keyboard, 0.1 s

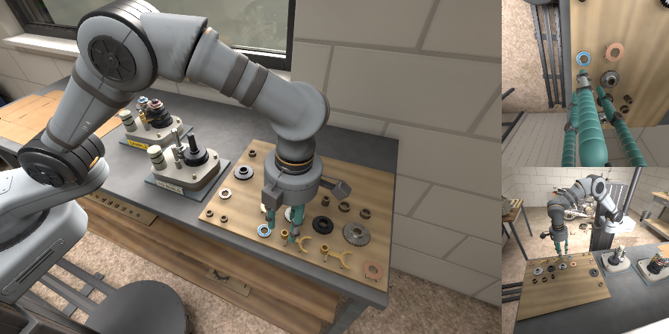R 57 488 302, -1 100 0, -36 0 93, 48. Base. Camera 557, -3 70 71, 100 4 0

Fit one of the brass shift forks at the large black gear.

> a1 f7 s1 x18
